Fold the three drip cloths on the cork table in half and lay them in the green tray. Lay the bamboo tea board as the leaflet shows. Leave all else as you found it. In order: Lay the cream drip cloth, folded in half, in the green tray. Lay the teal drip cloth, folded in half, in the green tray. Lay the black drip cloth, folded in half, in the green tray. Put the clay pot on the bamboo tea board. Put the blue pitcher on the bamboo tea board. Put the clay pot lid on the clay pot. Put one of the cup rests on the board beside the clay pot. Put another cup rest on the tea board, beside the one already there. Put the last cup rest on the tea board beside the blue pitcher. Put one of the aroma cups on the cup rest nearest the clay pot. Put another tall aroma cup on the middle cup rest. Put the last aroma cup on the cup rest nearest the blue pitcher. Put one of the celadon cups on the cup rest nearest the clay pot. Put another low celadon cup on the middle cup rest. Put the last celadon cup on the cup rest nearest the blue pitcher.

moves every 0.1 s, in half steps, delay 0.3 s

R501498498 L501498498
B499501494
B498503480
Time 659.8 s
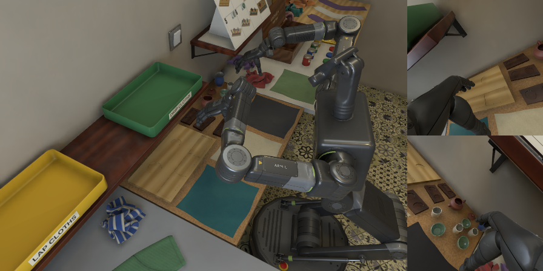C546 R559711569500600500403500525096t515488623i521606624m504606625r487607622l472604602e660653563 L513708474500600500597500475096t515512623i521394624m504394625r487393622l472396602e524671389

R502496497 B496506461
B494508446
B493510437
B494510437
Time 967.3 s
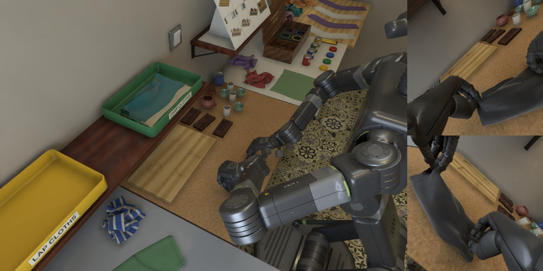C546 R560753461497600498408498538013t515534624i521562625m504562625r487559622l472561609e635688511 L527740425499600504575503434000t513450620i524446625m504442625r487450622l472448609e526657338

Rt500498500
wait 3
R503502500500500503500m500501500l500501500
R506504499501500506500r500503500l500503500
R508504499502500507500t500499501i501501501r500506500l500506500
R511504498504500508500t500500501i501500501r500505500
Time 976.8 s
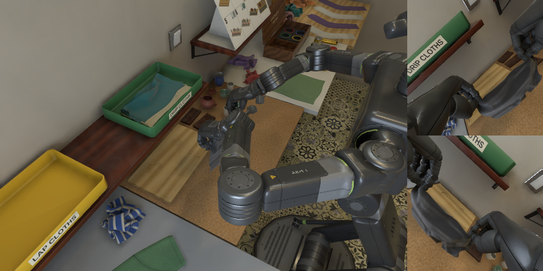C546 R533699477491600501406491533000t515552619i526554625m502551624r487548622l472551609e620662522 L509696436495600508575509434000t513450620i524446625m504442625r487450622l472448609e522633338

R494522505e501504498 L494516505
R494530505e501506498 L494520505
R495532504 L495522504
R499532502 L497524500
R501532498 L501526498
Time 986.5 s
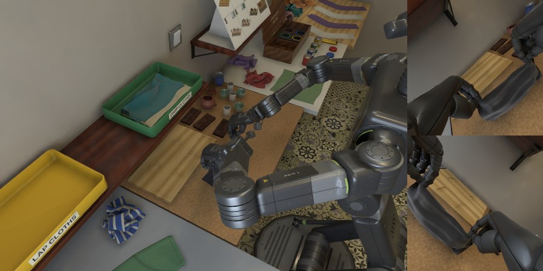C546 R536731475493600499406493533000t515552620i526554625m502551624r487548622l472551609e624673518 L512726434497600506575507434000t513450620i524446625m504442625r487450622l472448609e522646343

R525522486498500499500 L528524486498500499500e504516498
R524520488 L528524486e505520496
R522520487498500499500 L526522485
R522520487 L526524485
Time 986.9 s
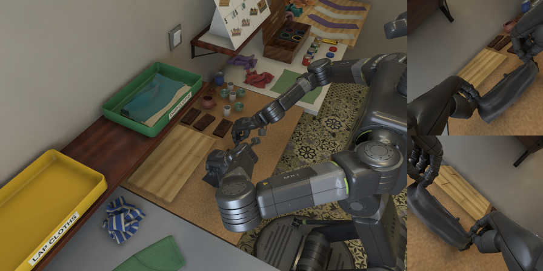C546 R541736472494600500406494533000t515552620i526554625m502551624r487548622l472551609e626676517 L517731431497600506575506434000t513450620i524446625m504442625r487450622l472448609e523649342

R522520487 L526522485498500499500
R524520488500500497500 L526524485
R522520487e505506496 L526522485
R522518487e507506498 L528524486
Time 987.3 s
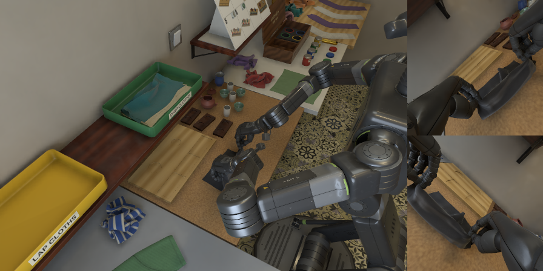C546 R545740470494600499406495533000t515552620i526554625m502551624r487548622l472551609e628679516 L522736428498600505575505434000t513450620i524446625m504442625r487450622l472448609e524653341

R524518485e510508497 L529522484500500497500
R525518486 L529522484
R525516486498500499500 L528522483
R525514486 L528522483
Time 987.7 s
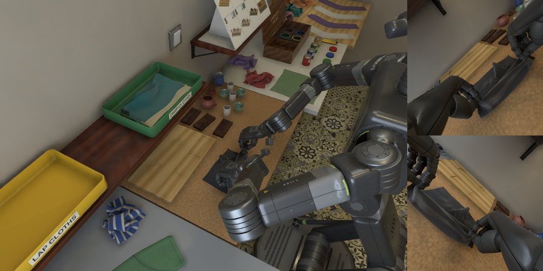C546 R549745468496600499406496533000t515552620i526554625m502551624r487548622l472551609e630681515 L527741425498600505575504434000t513450620i524446625m504442625r487450622l472448609e525657340

R525514486500500497500 L526522485498500499500
R526514485 L526520485
R526512485 L529520484e504514501
R526510485498500499500 L529518484498500499500
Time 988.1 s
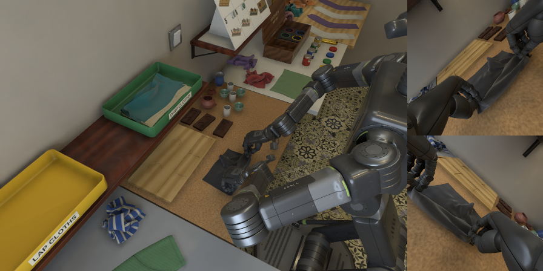C546 R554748465496600498406497533000t515552620i526554625m502551624r487548622l472551609e632683514 L532746422500600504575503434000t513450620i524446625m504442625r487450622l472448609e527660338

R521508488 L528516486
R517506490500500497500 L522512487498500499500
R515504494500500497500 L518508489498500499500
R509500494 L513504492498500499500
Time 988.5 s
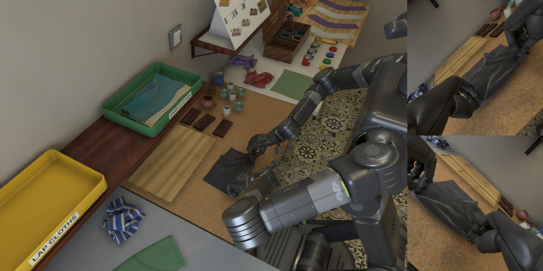C546 R559751462497600498406498533000t515552620i526554625m502551624r487548622l472551609e634685514 L538750419501600503575502434000t513450620i524446625m504442625r487450622l472448609e528663338

R507500498498500499500 L508502496498500499500
hold
hold
hold
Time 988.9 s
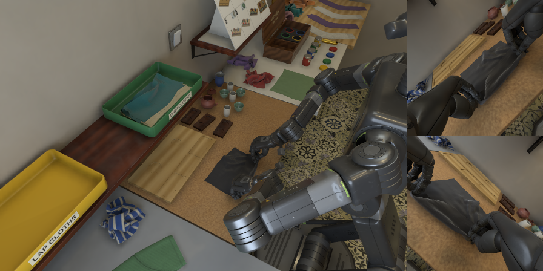C546 R561751461499600498406499533000t515552620i526554625m502551624r487548622l472551609e636686513 L541752417501600502575500434000t513450620i524446625m504442626r487450622l472448609e529665337

hold
Rt504520488 Lt506478488
Rt503513493i494486494m502495498r500502500l500501500 Lt505486493i496513494m501509496r500499500l500499500
Rt501498501i495494498m502500500r500506500l500505500 Lt503501500i497505498m501505498r500496500l500496500
Rt500487504i497500499m501504501r500508500l500506500 Lt502511504i497499500m500502499r500494500l500495500
Rt500484505i497500499m501504501 Lt503513504i498499500m500503499l500495500
Rt500482505i497497498m501505501l500504500 Lt504514505
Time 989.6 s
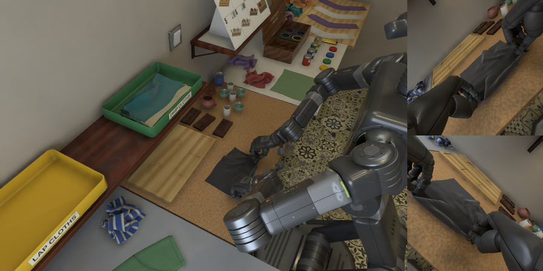C546 R561752461499600497406500533000t514552620i524555626m502552624r487549622l472551609e636686513 L541752417502600502575500434000t512450620i523445625m504442626r487449622l472447609e529665337

Rt500481504i496496498m502506501r500503500l500504500 Lt503513503i499497500m500499500r500496500l500495500
Rt500492501i499501499m502506500r500503500l500505500 Lt501505501m500497500
Rt500499500m501506501 Lt500501499i500497500
Ri500502500 Lt499498499
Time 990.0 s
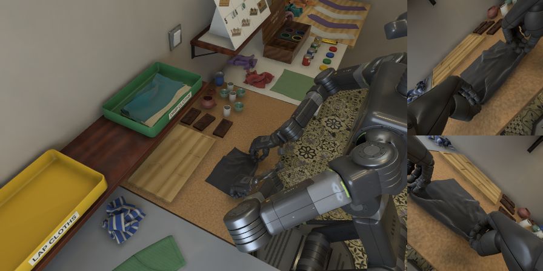C546 R561752461499600497406500533004t515537624i521557625m504556625r487556622l472558609e636686513 L541752417502600502575500434004t515463624i521444625m504444625r487444622l472442609e529665337

Rt500500499i500505501m500506501r500504500l500503500 Lt499500499i501498500m500498500r500498500l500498500
R500498500m500505500 Lt499502500i501497500m500497500r500497500l500497500
Rt500498500i500504500m500504500 Lm500497500
hold
